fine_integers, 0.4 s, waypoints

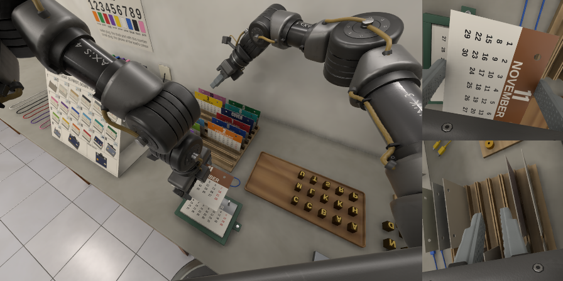R 745 -94 199, 21 56 -80, 76 -61 -23, 20. L 371 1 131, 19 -14 -97, 78 -58 24, 104. Base. Head -6 50. Camera 127 -9 583, 64 -7 -76, -11 -99 0
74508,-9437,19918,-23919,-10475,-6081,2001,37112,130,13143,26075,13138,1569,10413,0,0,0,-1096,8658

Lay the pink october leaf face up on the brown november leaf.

80541,-9119,15887,-25057,-11797,-7814,2001,29854,692,10004,27908,14210,101,9807,-12,-1,1,-1107,8655
